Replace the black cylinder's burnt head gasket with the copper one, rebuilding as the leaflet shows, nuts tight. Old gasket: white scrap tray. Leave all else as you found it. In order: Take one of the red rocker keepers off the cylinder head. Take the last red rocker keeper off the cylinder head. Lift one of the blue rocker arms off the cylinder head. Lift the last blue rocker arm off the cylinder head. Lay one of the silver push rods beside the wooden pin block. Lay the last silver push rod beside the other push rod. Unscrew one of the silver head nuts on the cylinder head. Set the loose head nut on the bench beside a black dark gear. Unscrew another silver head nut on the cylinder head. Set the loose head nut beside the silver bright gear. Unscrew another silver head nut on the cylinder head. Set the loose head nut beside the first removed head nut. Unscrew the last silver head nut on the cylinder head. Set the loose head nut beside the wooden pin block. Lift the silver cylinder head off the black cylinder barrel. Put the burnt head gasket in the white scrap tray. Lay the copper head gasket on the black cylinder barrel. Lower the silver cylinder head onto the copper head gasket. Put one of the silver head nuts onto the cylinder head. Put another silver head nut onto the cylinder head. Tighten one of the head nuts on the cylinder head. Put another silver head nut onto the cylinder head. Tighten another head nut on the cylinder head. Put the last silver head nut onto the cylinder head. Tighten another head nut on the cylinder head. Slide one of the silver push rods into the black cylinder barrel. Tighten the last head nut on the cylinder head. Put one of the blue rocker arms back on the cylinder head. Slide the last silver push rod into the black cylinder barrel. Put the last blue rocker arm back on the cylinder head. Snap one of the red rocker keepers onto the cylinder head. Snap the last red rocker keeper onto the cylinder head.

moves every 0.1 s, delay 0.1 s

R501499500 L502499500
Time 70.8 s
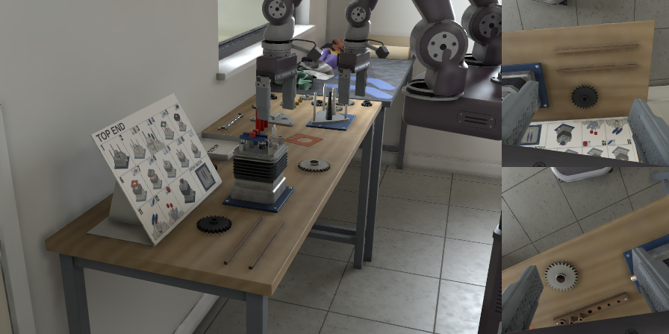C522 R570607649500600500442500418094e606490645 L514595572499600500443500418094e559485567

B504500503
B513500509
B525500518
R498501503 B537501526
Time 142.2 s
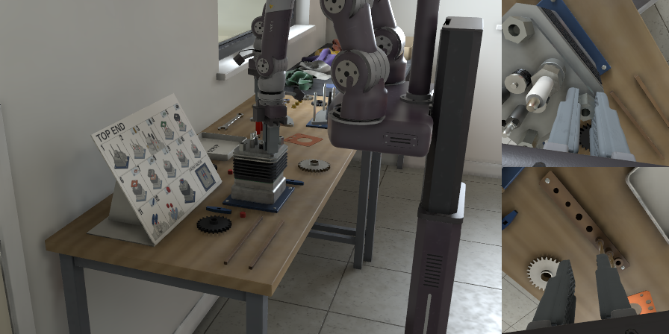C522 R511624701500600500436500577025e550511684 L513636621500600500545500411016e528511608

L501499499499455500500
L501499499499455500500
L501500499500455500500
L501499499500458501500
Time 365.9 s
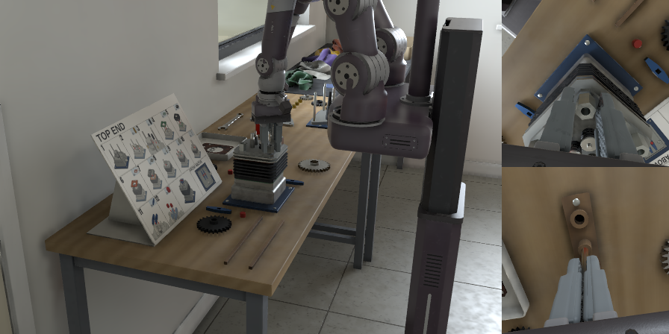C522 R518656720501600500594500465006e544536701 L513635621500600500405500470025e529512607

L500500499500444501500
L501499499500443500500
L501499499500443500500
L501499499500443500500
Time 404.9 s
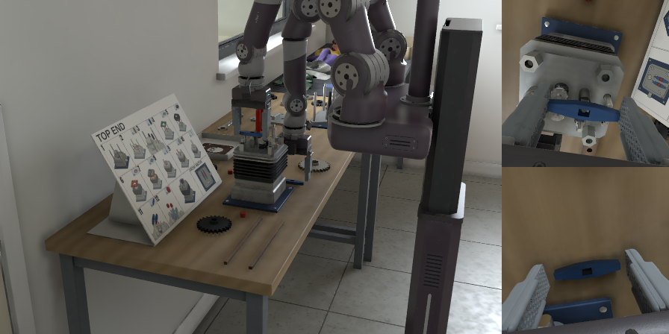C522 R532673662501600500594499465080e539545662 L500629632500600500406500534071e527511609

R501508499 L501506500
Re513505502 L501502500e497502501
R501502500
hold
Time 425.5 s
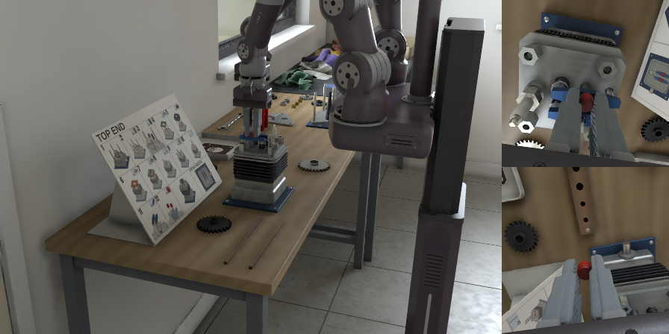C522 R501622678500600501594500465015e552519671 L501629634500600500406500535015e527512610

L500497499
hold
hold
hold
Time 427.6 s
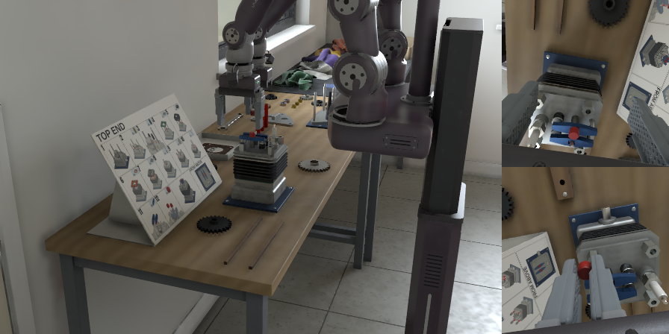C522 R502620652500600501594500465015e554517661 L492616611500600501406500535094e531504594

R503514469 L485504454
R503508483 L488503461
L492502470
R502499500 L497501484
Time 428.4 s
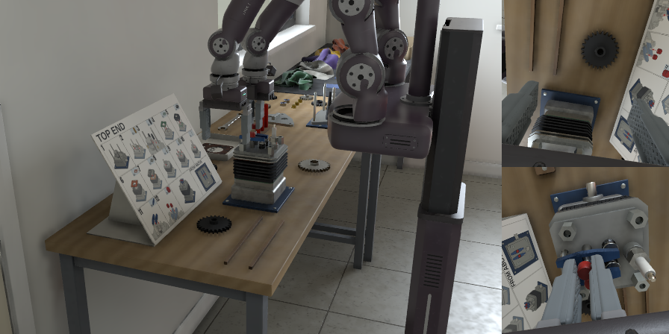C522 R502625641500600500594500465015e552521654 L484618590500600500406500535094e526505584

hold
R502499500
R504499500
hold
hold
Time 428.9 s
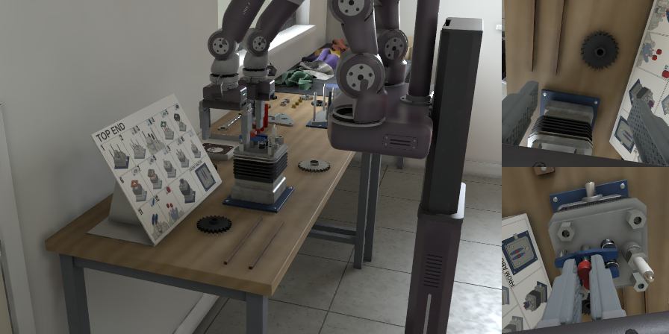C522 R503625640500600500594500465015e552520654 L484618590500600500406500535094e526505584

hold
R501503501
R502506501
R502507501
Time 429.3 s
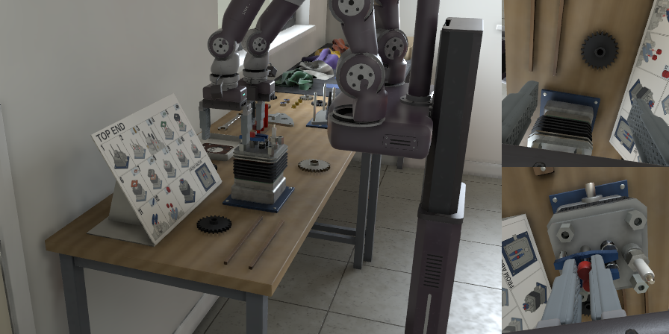C522 R503626640500600500594500465015e552521654 L484618590500600500406500535094e526505584

R501505501
R501502501
hold
hold
R502504500
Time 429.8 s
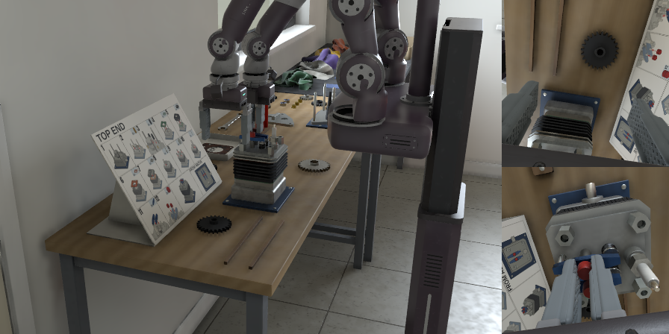C522 R503628641500600500594500465015e551522654 L484618590500600500406500535094e526505584

R502508500
R501509501
R501512501
R501513501
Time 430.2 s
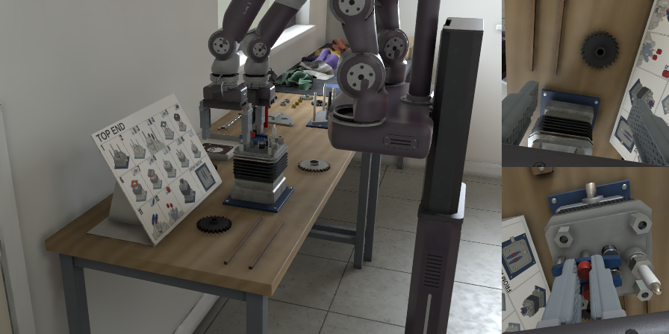C522 R503629641500600500594500465015e550522654 L485617590500600500406500535094e526505584

hold
hold
R501505501
R501499501
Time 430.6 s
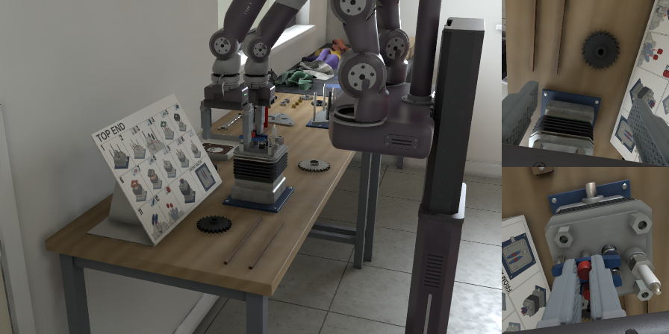C522 R503629641499600500594500465015e550523654 L485617590500600500406500535094e526505584

R501498501
R501497501
hold
hold
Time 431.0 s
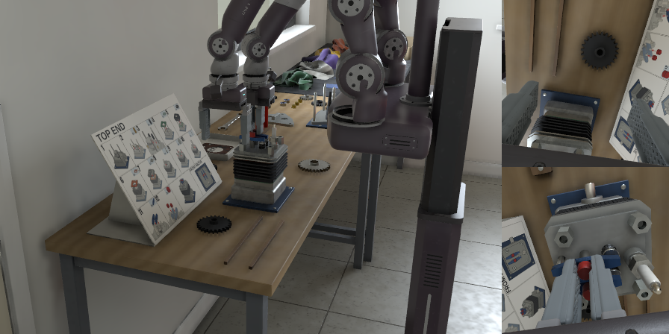C522 R503629641500600500594500465015e550522654 L484618590500600500406500535094e526505584

R501498501
R501499501500500500511
hold
hold
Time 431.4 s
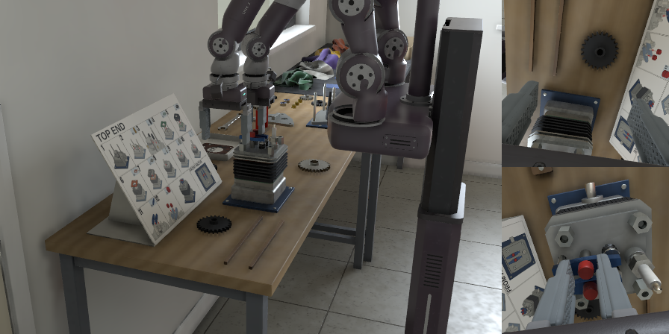C522 R503629641500600500594500465026e550522654 L484618590500600500406500535094e526505584

R502500500
hold
hold
R501497501
R501487501
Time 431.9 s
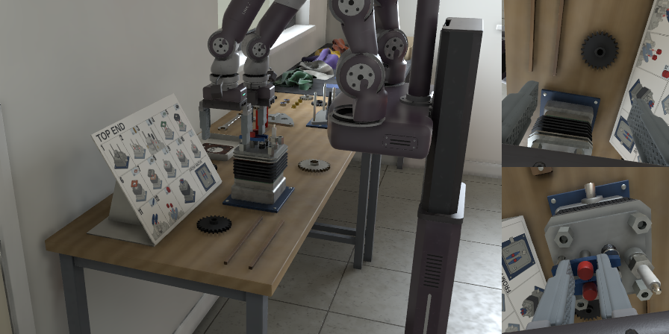C522 R503629641500600500594500465026e550522654 L484618590500600500406500535094e526505584

R502475503
R507471514
R511473527500500500540
R515481538500500500540
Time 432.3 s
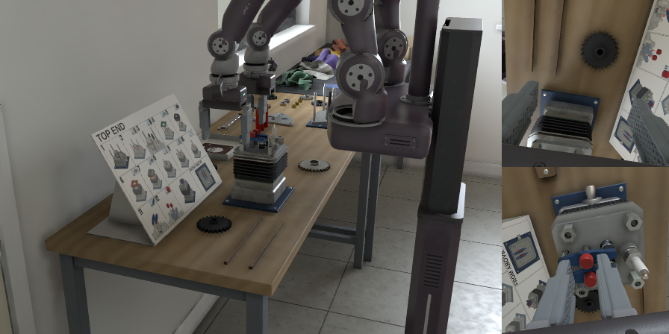C522 R504620643500600500594500465026e555517656 L484618590500600500406500535094e526505584

R517489545501500500540
R517497548501500500528e511488519 Le501500500
R518502548e507490518
R518505547e506495518
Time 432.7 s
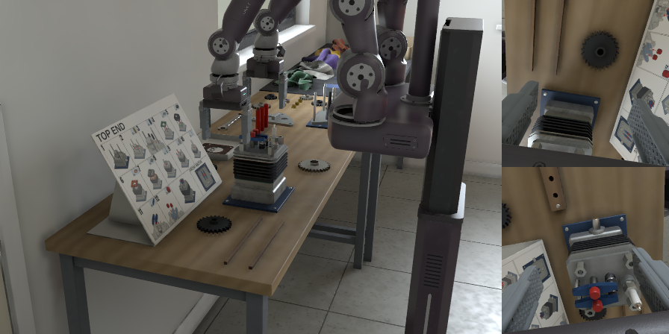C522 R511615661499600499594500465094e563511665 L484618590500600500406500535094e526505584

R517506546e506499517
R515505540e505500515
R512503531e503500511
R507502517
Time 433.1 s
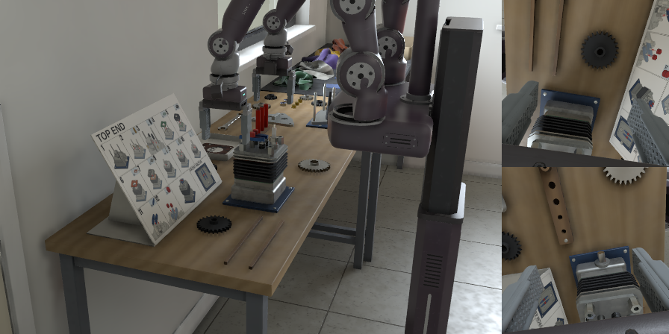C522 R518617680500600499594500465094e566510672 L484618590500600500406500535094e526505584

hold
hold
hold
hold
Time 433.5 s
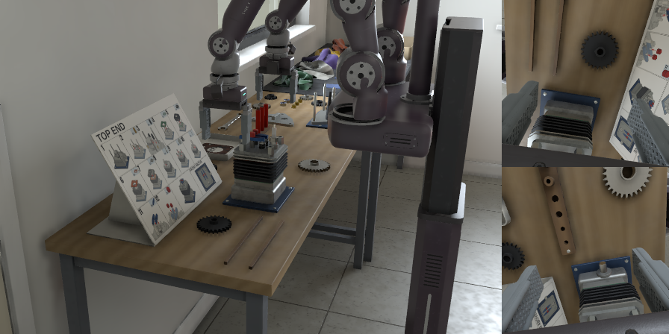C522 R520618684500600500594500465094e566510673 L484618590500600500406500535094e526505584

hold
hold
hold
hold
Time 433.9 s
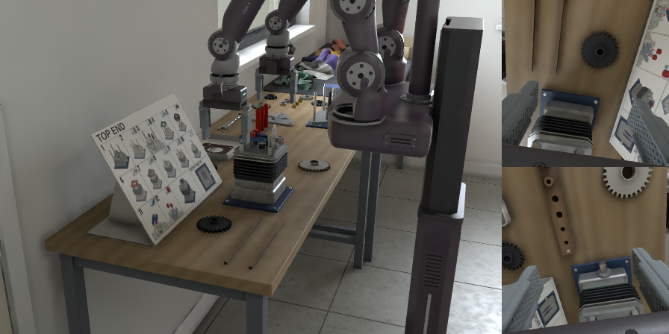C522 R520618684500600500594500465094e566510673 L484618590500600500406500535094e526505584

hold
hold
hold
hold
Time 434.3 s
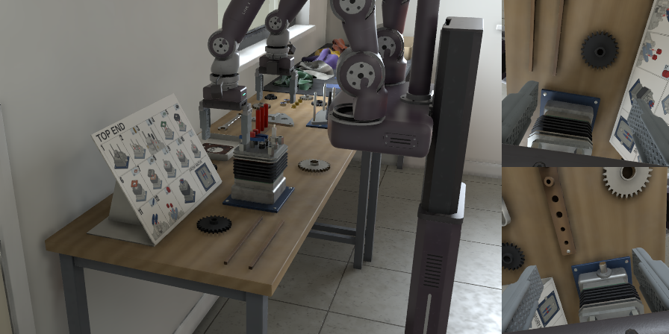C522 R519618684500600500594500465094e566510673 L484618590500600500406500535094e526505584

done
